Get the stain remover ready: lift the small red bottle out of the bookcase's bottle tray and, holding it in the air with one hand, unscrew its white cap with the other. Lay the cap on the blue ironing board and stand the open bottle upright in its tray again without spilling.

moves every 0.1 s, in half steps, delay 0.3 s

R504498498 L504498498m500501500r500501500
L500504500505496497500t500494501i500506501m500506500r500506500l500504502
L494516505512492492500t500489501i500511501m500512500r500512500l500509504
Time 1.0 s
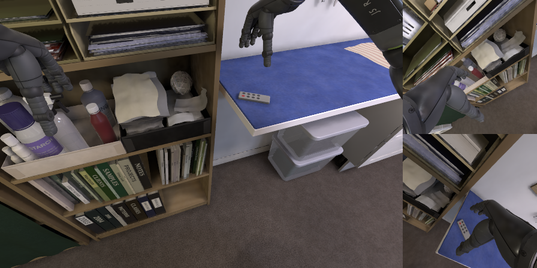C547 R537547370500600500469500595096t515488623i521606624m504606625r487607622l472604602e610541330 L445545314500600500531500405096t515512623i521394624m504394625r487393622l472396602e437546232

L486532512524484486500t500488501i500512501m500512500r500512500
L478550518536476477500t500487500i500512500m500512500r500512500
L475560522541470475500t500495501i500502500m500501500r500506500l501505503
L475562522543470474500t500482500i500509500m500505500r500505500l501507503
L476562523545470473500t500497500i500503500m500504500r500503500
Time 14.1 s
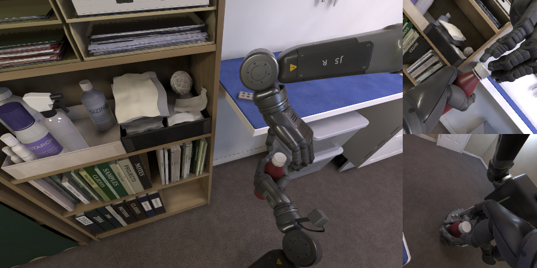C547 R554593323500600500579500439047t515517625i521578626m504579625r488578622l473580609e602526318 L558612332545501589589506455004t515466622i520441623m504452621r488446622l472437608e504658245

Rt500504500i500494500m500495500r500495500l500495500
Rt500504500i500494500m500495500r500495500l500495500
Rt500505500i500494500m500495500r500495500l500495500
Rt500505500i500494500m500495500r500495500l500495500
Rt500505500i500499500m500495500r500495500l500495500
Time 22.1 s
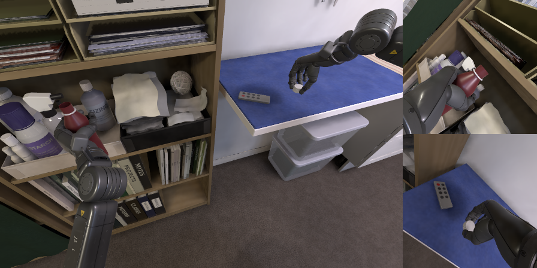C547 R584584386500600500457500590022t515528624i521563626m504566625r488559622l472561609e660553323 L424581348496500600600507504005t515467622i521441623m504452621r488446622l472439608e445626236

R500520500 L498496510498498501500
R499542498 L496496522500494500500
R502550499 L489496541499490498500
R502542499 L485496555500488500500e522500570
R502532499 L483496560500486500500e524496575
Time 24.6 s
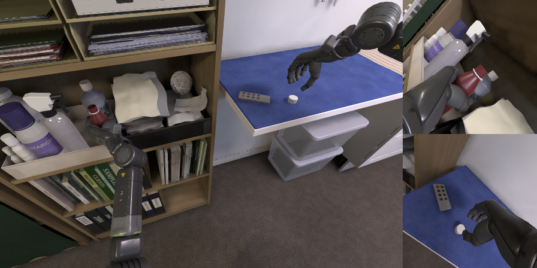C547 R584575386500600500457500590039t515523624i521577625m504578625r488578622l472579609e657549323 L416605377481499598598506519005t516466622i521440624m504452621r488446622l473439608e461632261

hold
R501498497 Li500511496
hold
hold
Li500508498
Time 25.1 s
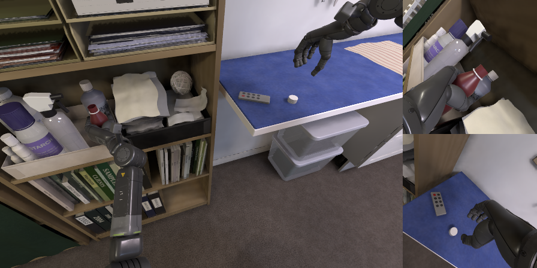C547 R584566386500600500457500590046t515516624i521577625m504578625r488578622l472579609e655546323 L416605377481500598598506519005t516466622i521440624m504452621r488446622l473439608e461631262

L499500498t499491498i500504500l501501500
Lt499500500i499500500l499500500
Lt500501500i500500499m500499500r500499500l500499500
Li500499499m500498500r500498500l500498500
Lt500499499i500498500m500497500r500497500l500498500
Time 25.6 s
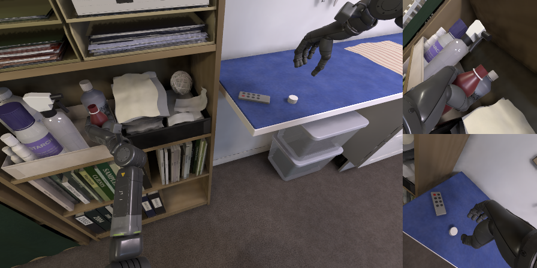C547 R584566386500600500457500590046t515516624i521577625m504578625r488578622l472579609e655546323 L416605377481500598598506519006t516468622i521441624m504452621r488446622l473439608e461631262

Lt500500499i500497500m500496500r500496500l500497500
Lt499509501i500489502m500486502r500492499l499493501
L501498497t498518502i500479502m500481503r500480500l500486500
Lt498526501i500478501m500478503r500475500l500482500
Lt499524500i500484500m500478502l501485501
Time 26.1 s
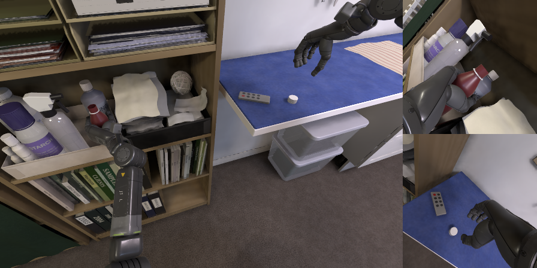C547 R584566386500600500457500590046t515516624i521577625m504578625r488578622l472579609e655546323 L416605377481500598598506519012t517470622i521438623m504448621r488442622l473435608e461632262

Lt500509500i500493500m500483501r500488500
Li500499500r500495500
L503496492t500497501l499498499
L504496482t500496500
L506498463t500497500
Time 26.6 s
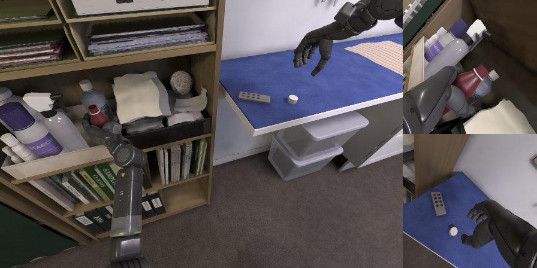C547 R584566386500600500457500590046t515516624i521577625m504578625r488578622l472579609e655546323 L416605377481500598598506519068t515497624i521413625m504416625r487414622l473414610e461632261

L510496444
L513496424499504498500e475516428
L516492407501510497500e462508403
L517494400502516499500e458500387
L517496395500518500500
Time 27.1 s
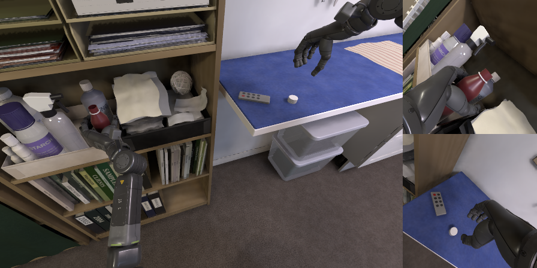C547 R584566386500600500457500590046t515516624i521577625m504578625r488578622l472579609e655546323 L418605366482500598598506518064t515493624i521414625m504414625r487413622l472412609e458635251

L517498406500516500500e482500393
L515496427500512500500e497502419
L509498455500508500500e501500448
L503496480
hold
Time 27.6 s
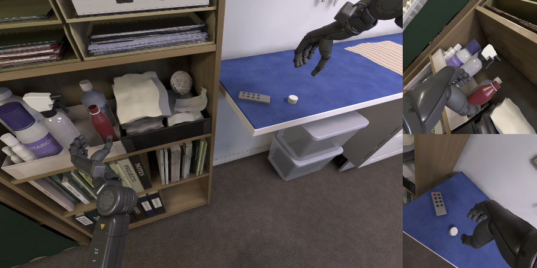C547 R584566386500600500457500590046t515516624i521577625m504578625r488578622l472579609e655546323 L422605343494500600600505506064t515493624i521414625m504414625r487413622l472412609e451635223

hold
hold
hold
hold
hold
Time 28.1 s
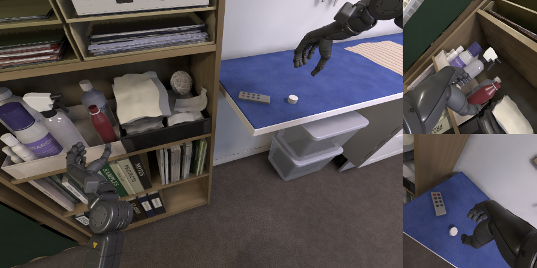C547 R584566386500600500457500590046t515516624i521577625m504578625r488578622l472579609e655546323 L423605339496500600600505504064t515493624i521414625m504414625r487413622l472412609e451635220

hold
hold
hold
hold
hold
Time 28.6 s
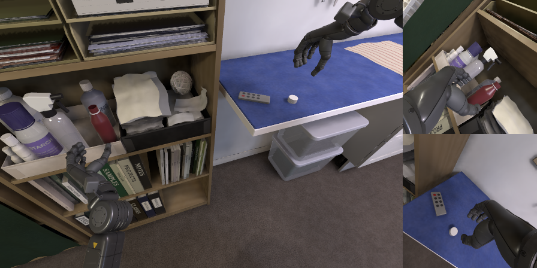C547 R584566386500600500457500590046t515516624i521577625m504578625r488578622l472579609e655546323 L423605339496500600600505504064t515493624i521414625m504414625r487413622l472412609e451635220

hold
hold
hold
hold
hold
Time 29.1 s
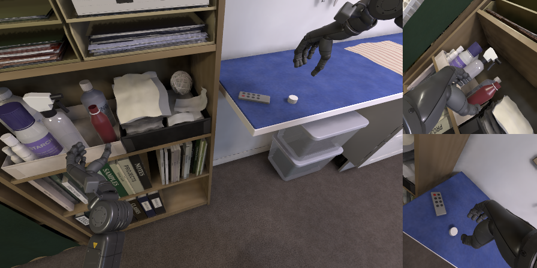C547 R584566386500600500457500590046t515516624i521577625m504578625r488578622l472579609e655546323 L423605339496500600600505504064t515493624i521414625m504414625r487413622l472412609e451635220

done
